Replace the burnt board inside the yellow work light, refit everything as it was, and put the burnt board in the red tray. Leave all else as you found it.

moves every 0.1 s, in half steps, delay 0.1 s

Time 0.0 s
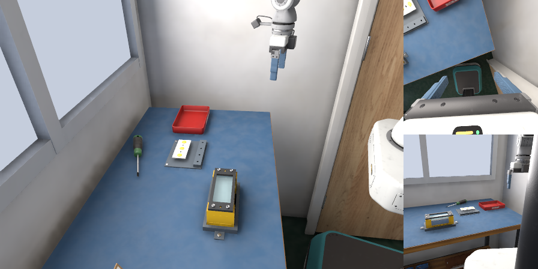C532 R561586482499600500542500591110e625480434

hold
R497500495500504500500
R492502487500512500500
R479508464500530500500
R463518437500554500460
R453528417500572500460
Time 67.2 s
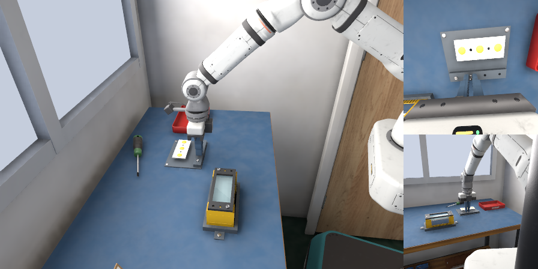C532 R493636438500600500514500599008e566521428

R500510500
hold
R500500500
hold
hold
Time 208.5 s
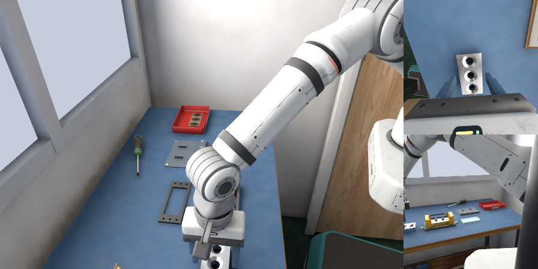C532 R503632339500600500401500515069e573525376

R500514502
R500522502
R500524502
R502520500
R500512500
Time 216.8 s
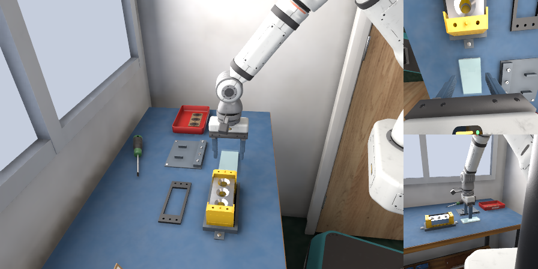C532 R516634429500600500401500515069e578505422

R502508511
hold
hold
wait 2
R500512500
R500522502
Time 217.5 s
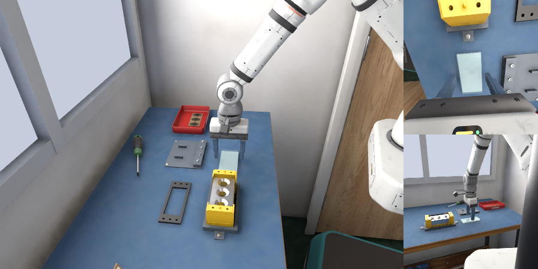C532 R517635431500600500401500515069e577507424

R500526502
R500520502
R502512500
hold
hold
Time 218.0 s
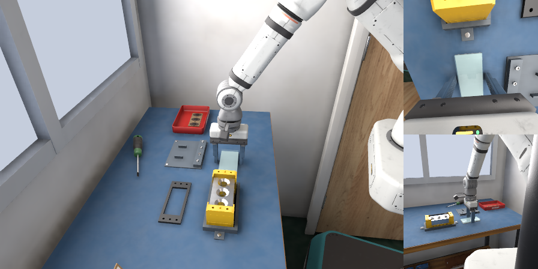C532 R516640432500600500401500515069e574510425

R500498500500500500485
hold
hold
hold
hold
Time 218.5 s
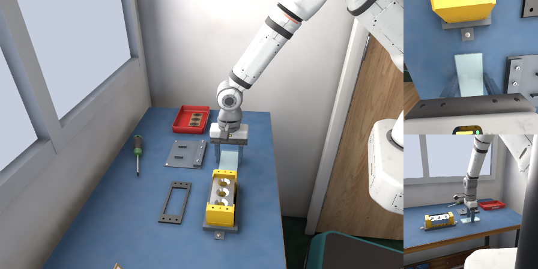C532 R516640432500600500401500515057e574510425

hold
R500500500500500500496
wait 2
R500482498
R499462494
R496428473
R492408450
R486414421
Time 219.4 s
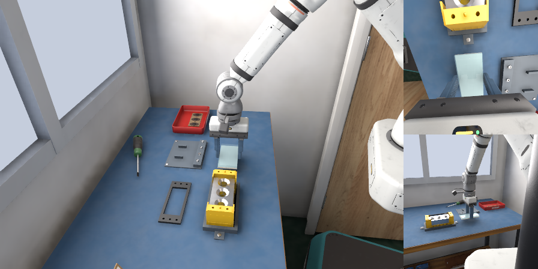C532 R516628427500600500401500515057e580503421

R485442404
R483472394
R481490394
R483498394
R484502396
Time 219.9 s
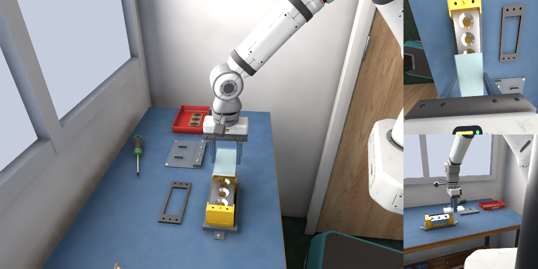C532 R511620401500600500401500515057e582502409

R486502409
R488504425
R493514454
R497522479
R499516496
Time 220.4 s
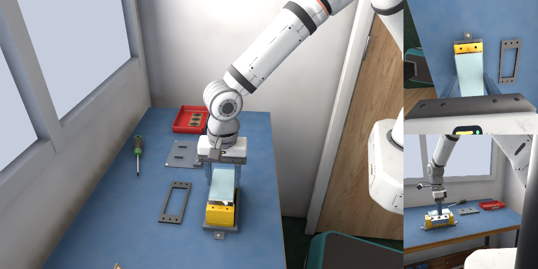C532 R509623385500600500401500515057e579506401

hold
hold
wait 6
R500500500
R502502502
R502506502
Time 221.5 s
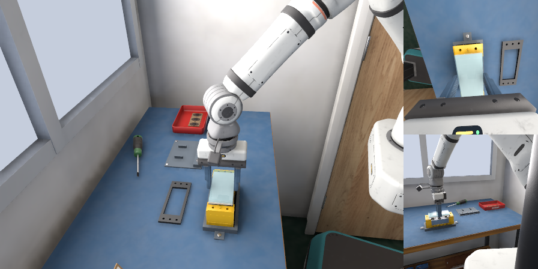C532 R509624385500600500401500515057e579506400

R502508502
R500510500
R500510500
R500510500
R500510500
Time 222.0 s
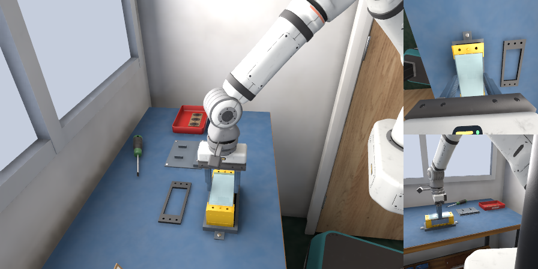C532 R509627385500600500401500515057e578508400

R500512500
R500512500
R502508500
R500498500
hold
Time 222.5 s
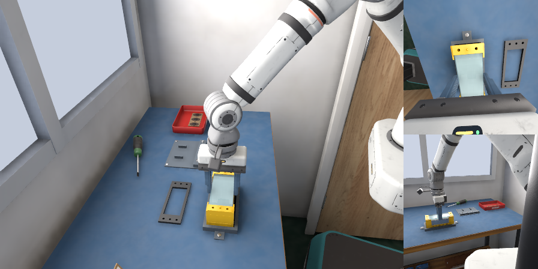C532 R509628385500600500401500515057e577508400

hold
R502500500
hold
hold
R500500500500500500512
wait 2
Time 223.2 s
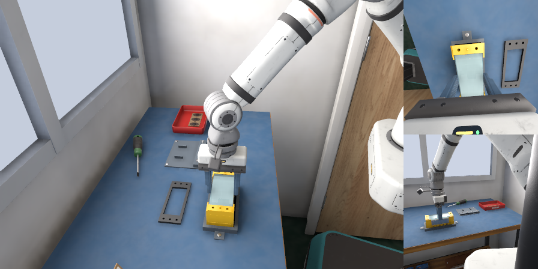C532 R509628385500600500401500515064e577508400

hold
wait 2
R500482500
R496468499
R482466501
R463480506
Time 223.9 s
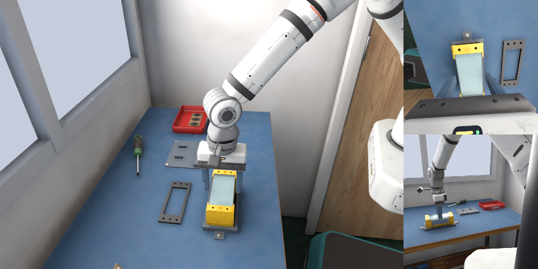C532 R509625385500600500401500515069e578507401

R436492510
R417500511
R409512514
R409530514
R417556511
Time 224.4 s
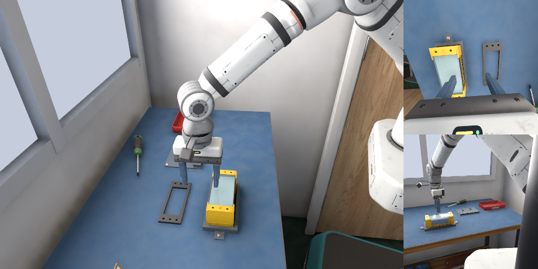C532 R490623388501600500401501515069e567520402

R432574509
R456564507
R477538504
R492514501
hold
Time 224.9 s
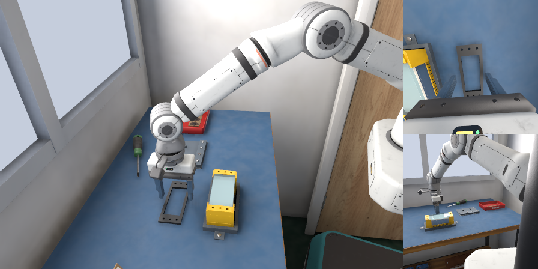C532 R478637390500600500401500515069e559535402

hold
hold
hold
hold
R500508500
R502516500
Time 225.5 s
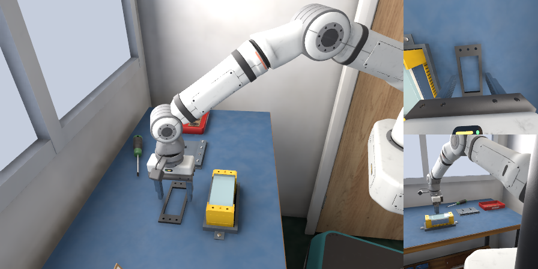C532 R478637390500600500401500515069e559536402

R502520500
R500514500
R500508500
hold
hold
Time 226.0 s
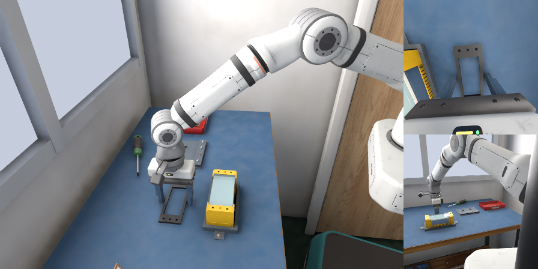C532 R478640390500600500401500515069e558537402

R502502500500500500485
hold
hold
hold
hold
